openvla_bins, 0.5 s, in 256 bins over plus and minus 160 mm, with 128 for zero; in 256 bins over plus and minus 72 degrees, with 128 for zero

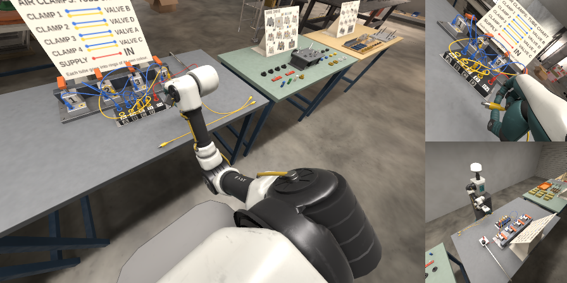R -155 -153 574, -23 40 89, -70 -70 13, 2, tips 18 34 106, 20 57 108, 7 45 63, -10 41 57, -22 42 51. Base. Camera 504, 6 -58 -82

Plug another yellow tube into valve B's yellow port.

148 81 127 155 133 113 0 128 132 126 128 125 125 128 128 128 127 129 128 128 128 128 128 128 128
